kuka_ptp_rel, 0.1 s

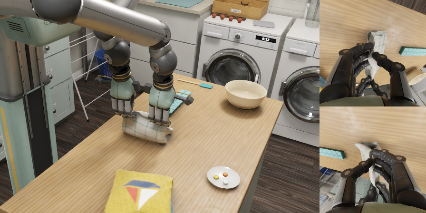R joints 103 21 -119 94 -51 18 -110, 533 -34 115, -7 27 -96, 10 -96 -27, 0, tips 0 -7 143, 23 6 145, 0 11 147, -23 6 145. L joints 109 -16 -120 94 -70 20 111, 414 -48 114, 2 28 -96, -11 96 28, 2, tips 0 8 143, 23 -7 145, 0 -13 146, -23 -8 145. Torso joints 843. Base. Camera 915 -909 708, -36 79 -50, 89 44 6

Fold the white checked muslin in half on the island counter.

R: PTP_REL {A1 -0.29, A2 0.38, A3 -0.33, A4 -0.07, A5 0.26, A6 -0.17, A7 -0.52}
L: PTP_REL {A1 -0.57, A2 -0.79, A3 -0.30, A4 -1.06, A5 0.08, A6 -0.03, A7 -0.13}
L: GRIP(0.0)
